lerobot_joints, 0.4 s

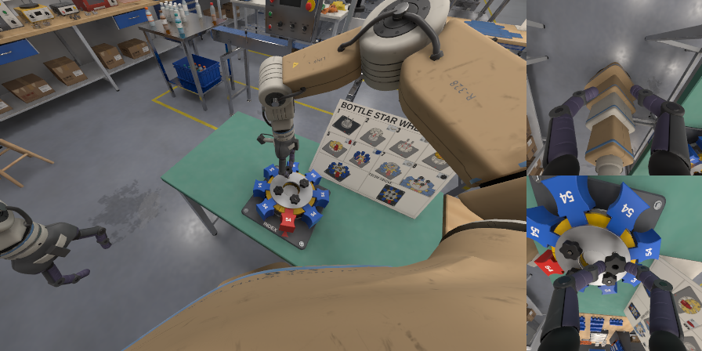R joints 104 7 -127 77 -71 24 -162, 410 -213 139, -14 -16 -98, 75 -66 0, 26, tips 0 -20 146, 0 22 146. L joints 107 58 -117 130 -75 -1 -55, 289 347 153, 0 0 -100, 83 -56 0, 47, tips 0 32 146, 0 -32 146. Torso joints 580. Base. Head -17 54. Camera 87 -20 619, 55 -17 -82, -30 -95 0
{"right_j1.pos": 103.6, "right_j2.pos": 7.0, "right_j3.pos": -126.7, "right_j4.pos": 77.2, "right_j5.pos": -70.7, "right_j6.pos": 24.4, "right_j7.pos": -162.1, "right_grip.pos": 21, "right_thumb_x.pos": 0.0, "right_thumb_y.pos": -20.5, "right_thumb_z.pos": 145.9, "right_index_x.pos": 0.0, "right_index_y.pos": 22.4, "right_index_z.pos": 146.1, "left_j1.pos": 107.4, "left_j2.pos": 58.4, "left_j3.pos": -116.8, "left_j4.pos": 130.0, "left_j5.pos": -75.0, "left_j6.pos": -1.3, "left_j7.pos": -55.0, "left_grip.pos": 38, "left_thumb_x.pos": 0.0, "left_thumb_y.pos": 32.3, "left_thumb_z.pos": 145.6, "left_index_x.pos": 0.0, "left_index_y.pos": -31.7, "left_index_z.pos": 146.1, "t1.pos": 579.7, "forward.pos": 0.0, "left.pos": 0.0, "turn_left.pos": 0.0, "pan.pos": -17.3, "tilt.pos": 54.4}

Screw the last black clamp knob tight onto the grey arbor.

{"right_j1.pos": 103.1, "right_j2.pos": 7.8, "right_j3.pos": -126.6, "right_j4.pos": 79.3, "right_j5.pos": -70.0, "right_j6.pos": 22.3, "right_j7.pos": -161.5, "right_grip.pos": 9, "right_thumb_x.pos": 0.0, "right_thumb_y.pos": -9.9, "right_thumb_z.pos": 142.6, "right_index_x.pos": 0.0, "right_index_y.pos": 6.2, "right_index_z.pos": 140.9, "left_j1.pos": 107.4, "left_j2.pos": 58.4, "left_j3.pos": -116.8, "left_j4.pos": 129.9, "left_j5.pos": -75.0, "left_j6.pos": -1.3, "left_j7.pos": -55.0, "left_grip.pos": 38, "left_thumb_x.pos": 0.0, "left_thumb_y.pos": 32.2, "left_thumb_z.pos": 145.6, "left_index_x.pos": 0.0, "left_index_y.pos": -31.7, "left_index_z.pos": 146.1, "t1.pos": 579.7, "forward.pos": 0.0, "left.pos": -0.2, "turn_left.pos": 0.0, "pan.pos": -17.2, "tilt.pos": 54.4}
